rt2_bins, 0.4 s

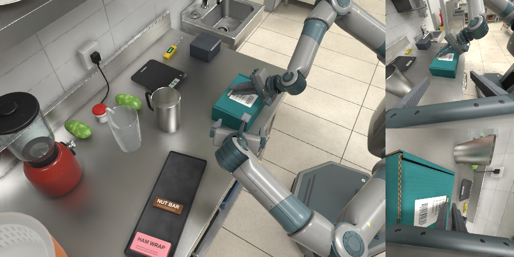R 684 129 101, 82 -11 -57, 56 -8 82, 13. L 584 365 184, 14 -80 -58, -99 -17 0, 128. Base. Camera 460 981 968, 27 -55 -79, -91 -42 -1

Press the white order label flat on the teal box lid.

0 112 126 162 127 129 128 148 129 128 128 128 128 128 0 128 128 128
